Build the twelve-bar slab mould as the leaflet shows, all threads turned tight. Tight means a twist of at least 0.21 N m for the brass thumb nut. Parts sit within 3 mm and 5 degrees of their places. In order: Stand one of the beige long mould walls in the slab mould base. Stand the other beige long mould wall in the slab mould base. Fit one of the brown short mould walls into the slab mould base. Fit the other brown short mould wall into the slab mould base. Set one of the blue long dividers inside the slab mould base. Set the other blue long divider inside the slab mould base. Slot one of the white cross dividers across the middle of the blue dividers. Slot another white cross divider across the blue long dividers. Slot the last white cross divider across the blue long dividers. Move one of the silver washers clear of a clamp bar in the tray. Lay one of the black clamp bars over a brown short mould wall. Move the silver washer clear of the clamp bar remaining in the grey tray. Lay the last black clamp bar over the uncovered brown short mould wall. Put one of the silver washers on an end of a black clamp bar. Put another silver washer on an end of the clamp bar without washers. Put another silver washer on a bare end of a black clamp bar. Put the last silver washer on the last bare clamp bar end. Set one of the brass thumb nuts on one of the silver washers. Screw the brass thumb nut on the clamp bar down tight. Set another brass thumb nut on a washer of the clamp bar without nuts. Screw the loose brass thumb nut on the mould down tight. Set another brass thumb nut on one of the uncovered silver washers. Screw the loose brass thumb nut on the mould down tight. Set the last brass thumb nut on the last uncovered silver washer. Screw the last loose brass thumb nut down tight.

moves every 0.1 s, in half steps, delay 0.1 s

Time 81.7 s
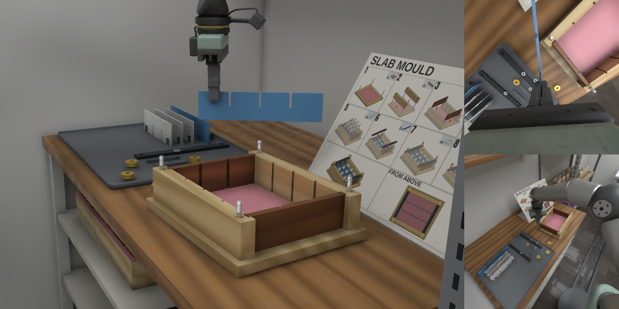C517 R493555530502600501474502403002e408466512

R532502411499582502500e519520477
R537506420499578502500
R533520429500568500500
R525532445500554500500
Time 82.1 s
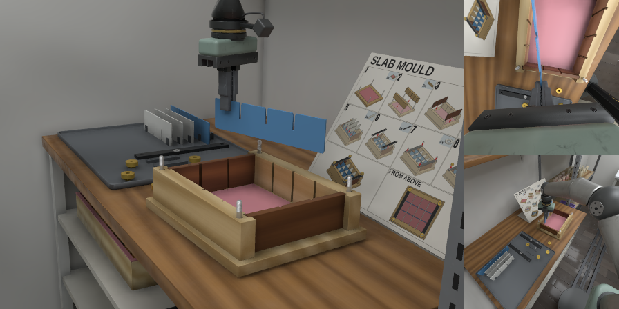C517 R500557511501600501425501434002e414472508

R514538469500530500500
R507540488500510500500
R501530498498502499500
R500518500
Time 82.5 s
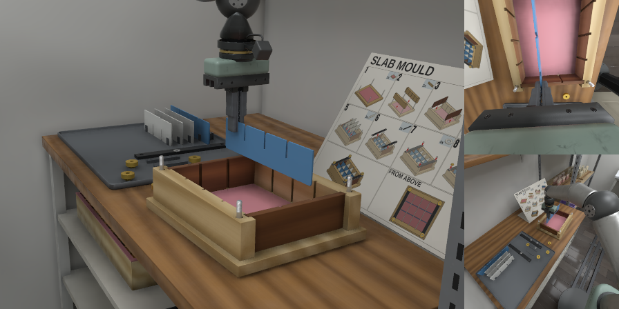C517 R502565507500600500416500446002e417476507

R500508500500500500500
hold
hold
hold
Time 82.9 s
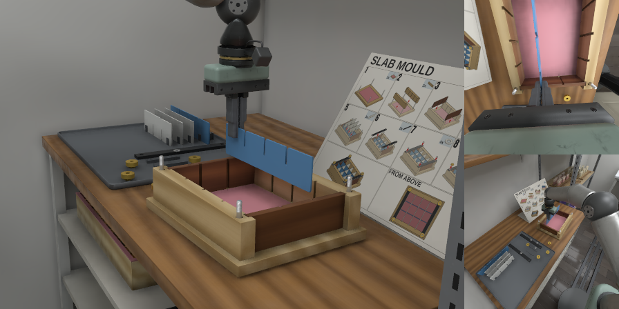C517 R502566507500600500416500446002e417477507

hold
R502506501
R504514500
R504516500
R502514501
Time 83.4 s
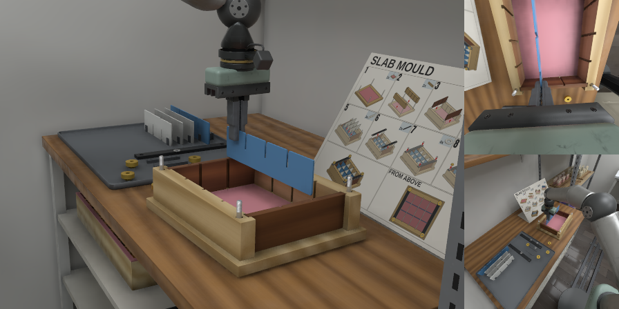C517 R503568507500600500416500446002e418478507

R500516500
R500522500
R500536500
R500546500
